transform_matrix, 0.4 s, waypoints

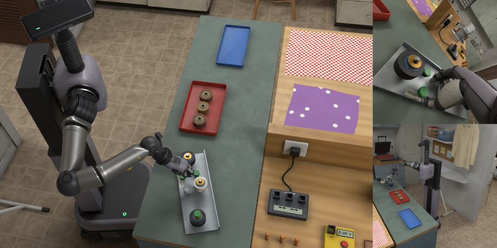R 426 -324 953, 0 0 -100, 97 -23 0, 34, tips 12 16 105, 20 62 106, 5 63 105, -8 34 55. Base. Camera 528 -1163 2381, -5 60 -80, 100 -1 -7
matrix: 0.230 0.973 0.000 0.426 0.973 -0.230 0.001 -0.324 0.001 0.000 -1.000 0.953; gripper: 0.034; thumb: 0.012 0.016 0.105; index: 0.020 0.062 0.106; middle: 0.005 0.063 0.105; ring: -0.008 0.034 0.055
base: 0.000 0.000 0.000

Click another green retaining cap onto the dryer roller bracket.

matrix: 0.229 0.973 0.002 0.426 0.973 -0.229 0.001 -0.324 0.002 0.001 -1.000 0.931; thumb: 0.013 0.016 0.105
